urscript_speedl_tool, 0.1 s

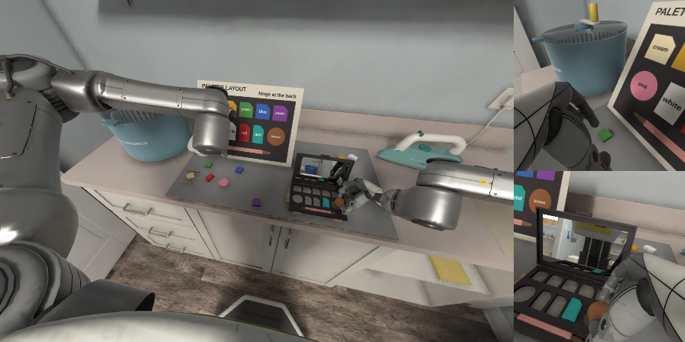R 275 486 314, -46 88 10, 20 0 98, 16, tips 16 28 122, 18 71 124, 7 48 71, -11 45 63. L -149 396 459, 21 88 42, 90 0 -44, 23, tips 15 -23 122, 17 -78 124, 7 -47 80, -11 -43 71. Base. Head 11 47. Camera 524, 0 73 68, 100 0 0

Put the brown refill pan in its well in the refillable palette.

speedl(in_tool([0.016, 0.003, 0.028, -0.22, 0.50, -0.11]), a=5) # right
rq_move(254) # right
set_thumb([0.000, 0.000, 0.000]) # right
set_index([0.000, 0.000, 0.000]) # right
set_middle([0.000, 0.000, 0.000]) # right
set_ring([0.000, 0.000, 0.000]) # right
speedl(in_tool([0.000, 0.000, 0.000, 0.00, 0.00, 0.00]), a=5) # left
rq_move(197) # left
set_thumb([0.000, 0.000, 0.000]) # left
set_index([0.000, 0.000, 0.000]) # left
set_middle([0.000, 0.000, 0.000]) # left
set_ring([0.000, 0.000, 0.000]) # left
set_base([0.000, 0.000, 0.00])
set_head([0.00, 0.00])
